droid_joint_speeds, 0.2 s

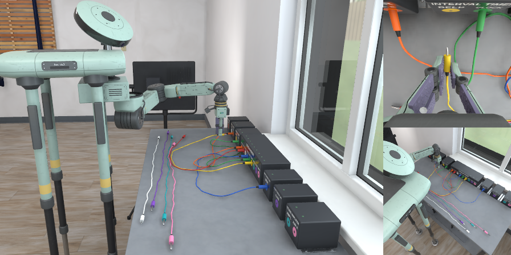R joints -67 97 82 101 -98 -96 -24, 713 139 76, 0 0 -100, -18 -98 -1, 10. Torso joints 590. Base. Camera 155 -1431 597, 24 93 -29, 97 -25 0

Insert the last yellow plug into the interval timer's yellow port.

[0.25, -0.08, 0.13, -0.27, 0.13, 0.08, 0.04, 1.00, 0.001, 0.000, 0.000, 0.00]
